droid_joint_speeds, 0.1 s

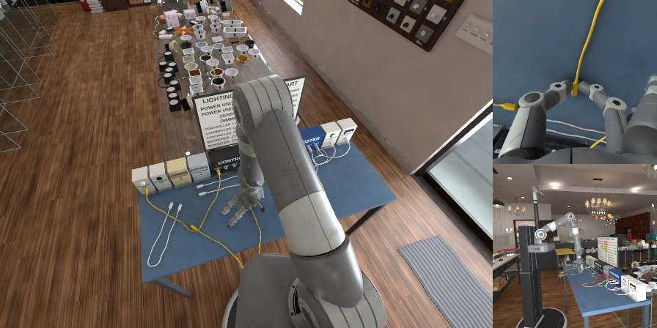R joints -29 55 -4 118 22 6 -126, 458 185 24, 5 0 -100, -61 79 -3, 9, tips 0 -16 176, 30 124 157, 0 17 178, -30 124 157. Torso joints 929. Base. Head 5 54. Camera 12 163 969, 59 5 -81, 9 -100 0

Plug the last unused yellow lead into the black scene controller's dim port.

[-0.01, 0.00, 0.00, 0.01, 0.01, -0.01, 0.01, 1.00, 0.000, 0.073, -0.041, 0.000, -0.021, 0.017, 0.000, -0.103, -0.067, 0.000, -0.034, 0.034, 0.000, 0.000, 0.000, 0.00, 0.00, 0.00]
